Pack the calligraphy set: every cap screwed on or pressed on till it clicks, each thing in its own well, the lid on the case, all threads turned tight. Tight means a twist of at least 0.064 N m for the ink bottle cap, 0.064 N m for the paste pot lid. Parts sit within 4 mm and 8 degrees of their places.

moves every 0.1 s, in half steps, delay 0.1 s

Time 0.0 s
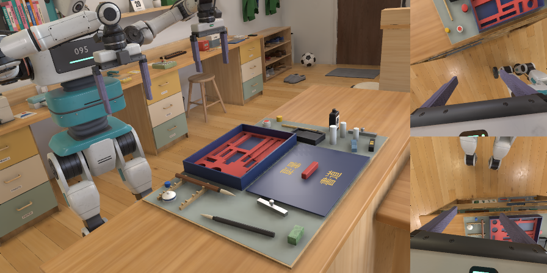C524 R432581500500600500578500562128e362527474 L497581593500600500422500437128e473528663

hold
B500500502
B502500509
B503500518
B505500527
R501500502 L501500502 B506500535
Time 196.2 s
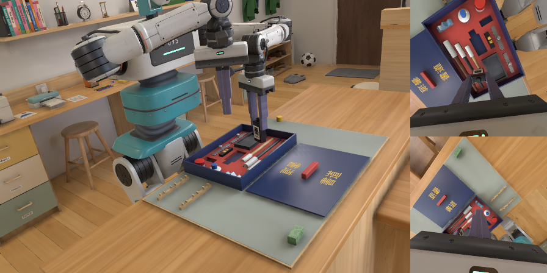C524 R505583465499600500400499510000e437533438 L528617512500600500448500585039e561553579

L430516475498466501500
L440518479500470503500
L457516485501478502500
L473514490500486500500
L486510495
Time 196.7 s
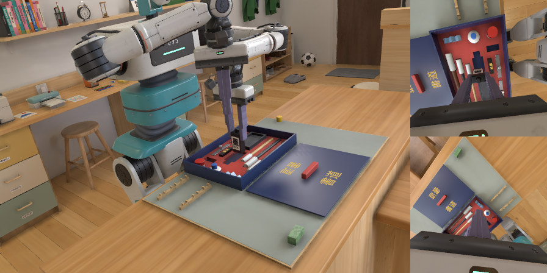C524 R505583465499600500400499510000e437533438 L510622506500600501426499567039e555557565

L494504499498498501500
L497500500
hold
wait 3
L500502500
L500504500
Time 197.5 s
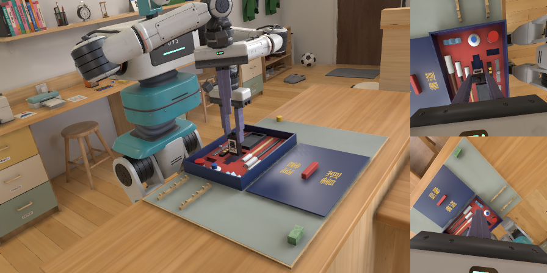C524 R505583465499600500400499510000e437533438 L508623505500600500424500565039e555558564

L500508500
L500512500
L500514500
L500512500
L500508500
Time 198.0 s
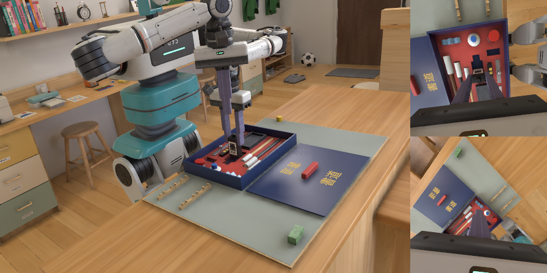C524 R505583465499600500400499510000e437533438 L508626505500600500424500565039e554559565

hold
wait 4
L502500499500498500510
L502500499500498500508
L500500500
hold
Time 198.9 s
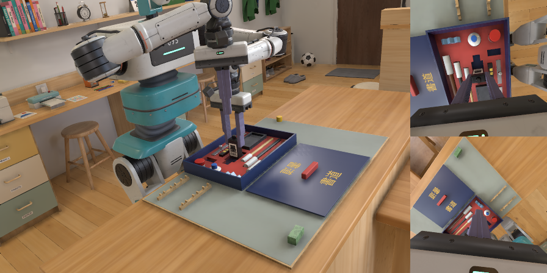C524 R505583465499600500400499510000e437533438 L508627505500600500423500564039e554559565

hold
hold
L500498500
L500492500
L500484500
L500476500
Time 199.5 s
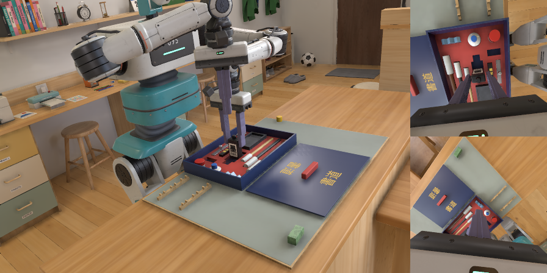C524 R505583465499600500400499510000e437533438 L508626505500600500423500564047e554559565

L504470505e504478502
L511468515502496499500
L520474530500490500500
L531486546500486500500
L543498563500480500500
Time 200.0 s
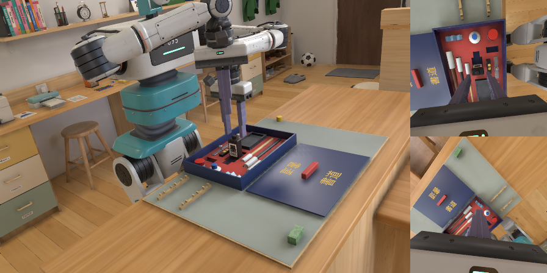C524 R505583465499600500400499510000e437533438 L511618508500600500421500561047e557555568

L551506574500476500500
L554512582501474502500
L556516583503474500500
L556518583502474499500
L554518582502474499500e504496604
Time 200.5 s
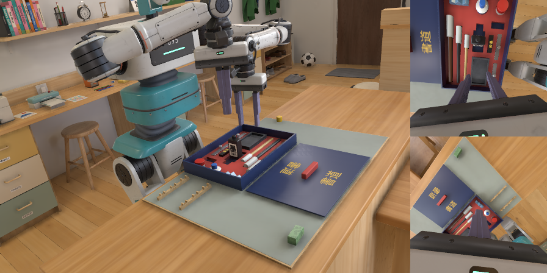C524 R505583465499600500400499510000e437533438 L524620529500600500409500542047e564556593

L556516580502474499500
L556514580502474499500
L556516583501474502500
L556518583500474500500
L554520582502474499500
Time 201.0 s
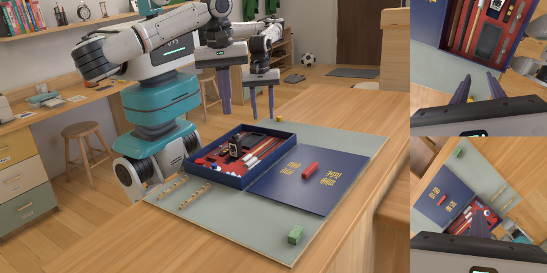C524 R505583465499600500400499510000e437533438 L540625551500600500402500518047e562555623

L555522579502474499500
L550522572500476500500
L543520563500480500500
L531518546502486499500
L519514526502492499500
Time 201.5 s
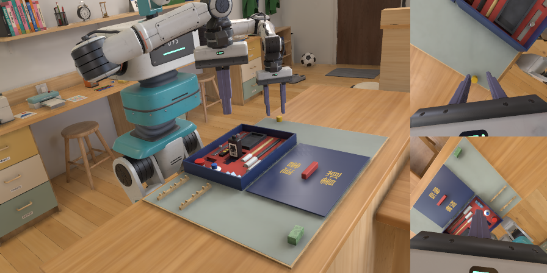C524 R505583465499600500400499510000e437533438 L554630572500600499400500495047e551553646

L508508511
L504504505
hold
hold
hold
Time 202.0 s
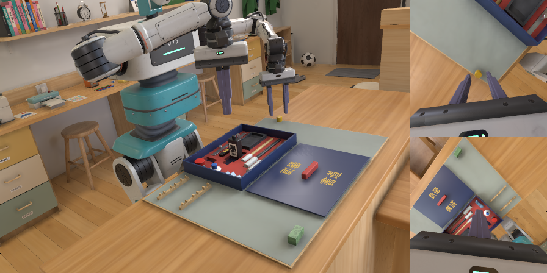C524 R505583465499600500400499510000e437533438 L557633576500600500400500492047e549552649

hold
L500500500500500500492
L502504499
L502512499
L500518500
L500522500500498500500
L502522499
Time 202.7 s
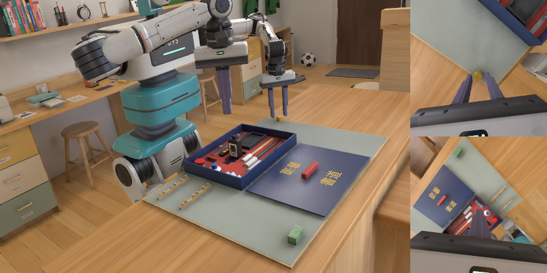C524 R505583465499600500400499510000e437533438 L557635575500600500400500492039e549553649

L502516499
L500510500
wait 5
L500500500500500500461
hold
hold
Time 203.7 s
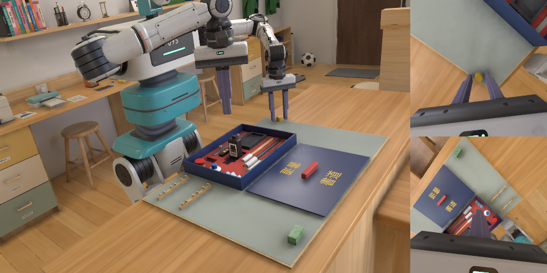C524 R505583465499600500400499510000e437533438 L557639575500600500400500491039e550554648

hold
hold
hold
L498496497
L495490494500498500500
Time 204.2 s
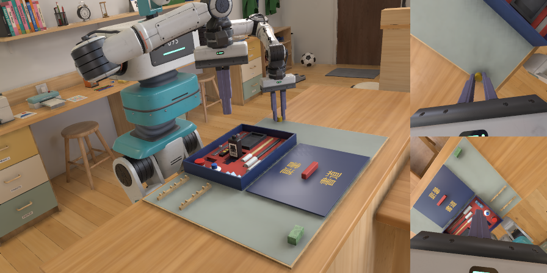C524 R505583465499600500400499510000e437533438 L557639575500600500400500491022e550554648

L486480481500494500500
L474472464500488500500
L464466447500484500500e530500453
L455462431501480502500
L449462423501476502500
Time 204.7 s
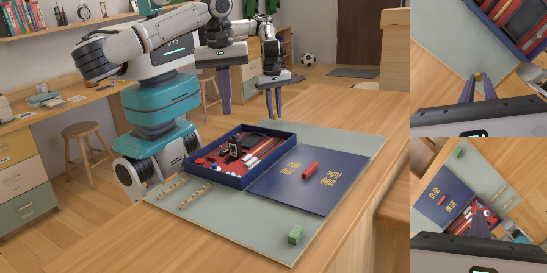C524 R505583465499600499400499510000e437533438 L550632566500600500402500481022e554554642

L444464420500474500500
L444464420500474500500
L444464420498474501500
L444468417498472501500
L444472417498472501500e509492387
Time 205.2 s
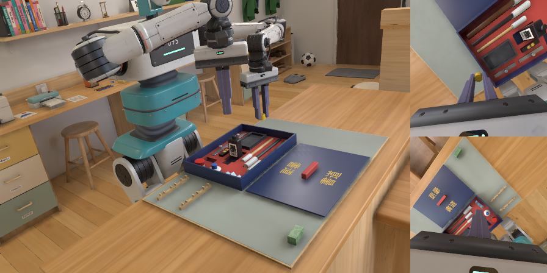C524 R505583465499600499400499510000e437533439 L535621544500600500409500458022e563556616

L443476415500474500500
L442480416500474500500
L442484416498472501500
L442486416498472501500
L444490420497474500500
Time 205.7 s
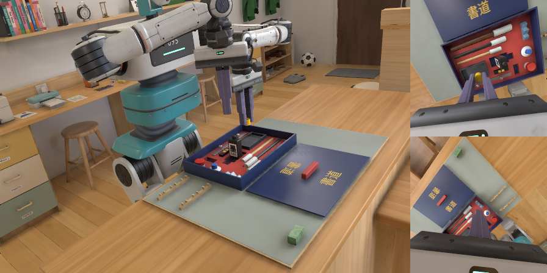C524 R505583465499600499400499510000e437533439 L519616521500600501424501436022e563555584

L453494428497478500500
L464498444498482501500
L477500465498488501500
L487500482
L495500494
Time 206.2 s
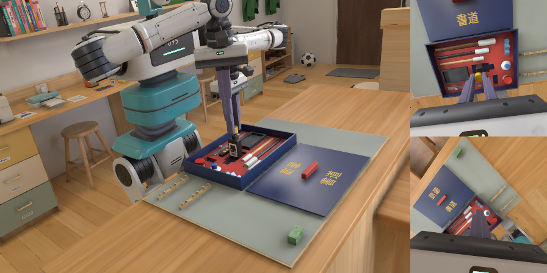C524 R505583465499600500400499510000e437533439 L509615505500600501435500424022e555555564

hold
L500500500
L500500500500498500500
hold
hold
hold
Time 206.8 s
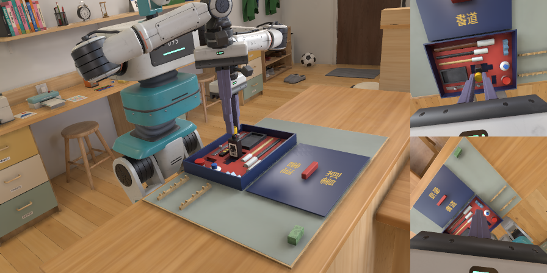C524 R505583465499600500400499510000e437533438 L508615505500600500436500423022e555555564

L500502500
L500504500
L500506500
L500508500
L500510500
L500510500
